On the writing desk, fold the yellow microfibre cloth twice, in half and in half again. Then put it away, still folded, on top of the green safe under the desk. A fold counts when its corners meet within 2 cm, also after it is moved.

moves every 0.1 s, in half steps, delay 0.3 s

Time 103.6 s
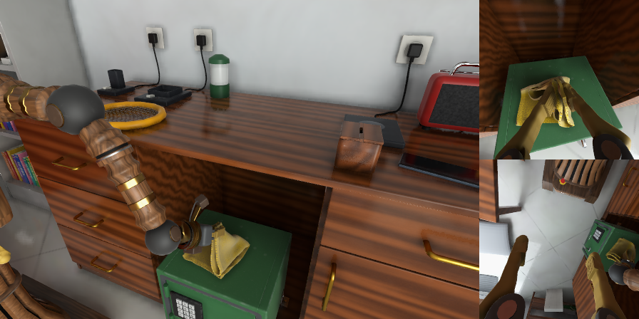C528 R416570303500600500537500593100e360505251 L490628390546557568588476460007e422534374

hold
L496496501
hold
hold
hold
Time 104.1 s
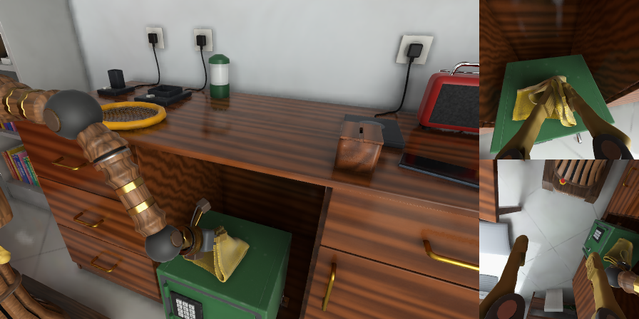C528 R416570303500600500537500593100e360505251 L491627386546557568588476460007e422536373

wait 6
L496502513500502500500
L494506525500504500500
L493512542500508500500
L490518551500510500500
L488524555498512499500
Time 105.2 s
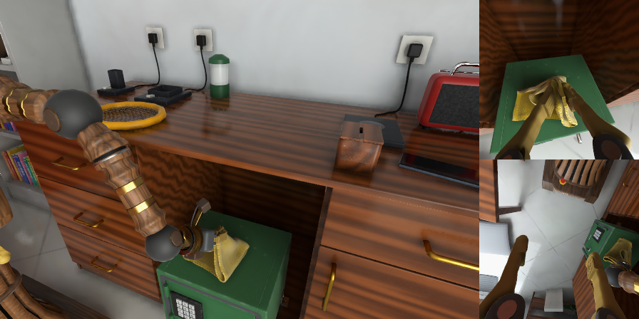C528 R416570303500600500537500593100e360505251 L491627387547557568588476460007e422536373

L488528555498512499500
L487534553500512500500e511534525
L486538548500512500500e508540520
L484538541e508546515
L486532529500506500500e505546510
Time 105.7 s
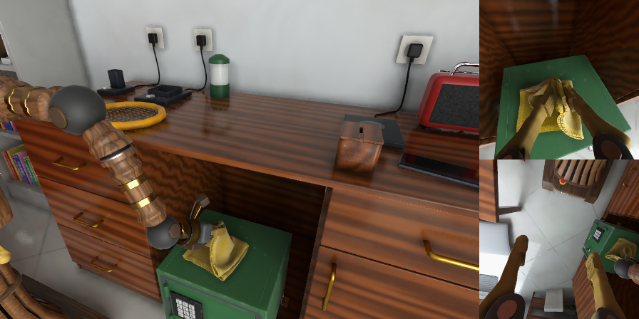C528 R416570303500600500537500593100e360505251 L490632398552557564585475453007e423534376

L490520518500504500500
hold
hold
L495500503
hold
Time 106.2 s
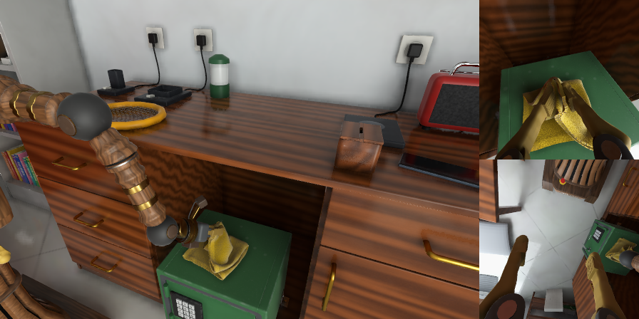C528 R416570303500600500537500593100e360505251 L488639404555557561582475449007e424539378

hold
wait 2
L487502502497494501500
L474508502492486504500
L461516502487478506500
L452520499482472509500
